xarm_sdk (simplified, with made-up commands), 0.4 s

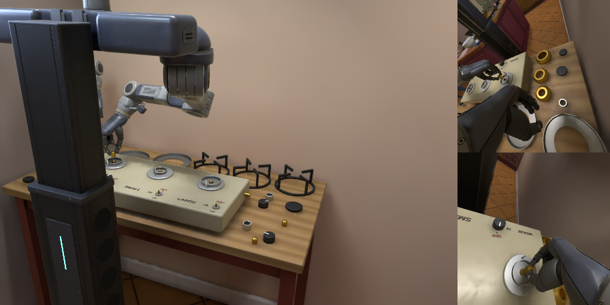R 305 220 130, 0 0 -100, -86 50 0, 4, tips 15 34 124, 16 60 125, 7 45 63, -10 43 56, -22 42 51. L 473 454 158, 15 8 -99, 85 49 17, 21, tips 15 -29 124, 23 -65 125, 6 -65 126, -10 -40 66, -21 -39 60. Base. Camera -706 -613 637, 87 32 -37, 36 -93 3
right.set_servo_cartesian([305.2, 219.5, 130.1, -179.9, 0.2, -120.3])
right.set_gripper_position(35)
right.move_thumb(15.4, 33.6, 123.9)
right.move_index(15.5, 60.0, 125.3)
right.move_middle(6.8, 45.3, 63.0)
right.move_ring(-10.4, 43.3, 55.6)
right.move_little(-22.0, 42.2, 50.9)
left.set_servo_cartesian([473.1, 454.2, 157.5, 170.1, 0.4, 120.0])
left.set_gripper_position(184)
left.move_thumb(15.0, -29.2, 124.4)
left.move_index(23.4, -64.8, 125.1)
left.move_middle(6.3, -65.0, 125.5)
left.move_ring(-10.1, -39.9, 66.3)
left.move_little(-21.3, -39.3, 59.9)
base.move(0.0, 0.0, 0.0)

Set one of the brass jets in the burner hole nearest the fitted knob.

right.set_servo_cartesian([306.7, 218.7, 119.5, -179.9, 0.2, -120.2])
right.set_gripper_position(0)
right.move_thumb(16.1, 47.2, 119.2)
right.move_index(17.7, 46.2, 120.4)
right.move_ring(-10.7, 43.7, 55.4)
right.move_little(-21.3, 41.3, 51.4)
left.set_servo_cartesian([473.1, 454.1, 157.5, 170.1, 0.3, 120.0])
left.set_gripper_position(186)
left.move_thumb(15.4, -29.2, 124.4)
left.move_index(23.4, -65.1, 125.9)
left.move_middle(6.3, -65.2, 125.6)
left.move_ring(-10.2, -39.9, 66.4)
left.move_little(-21.0, -39.4, 59.9)
base.move(-0.2, 0.0, 0.0)
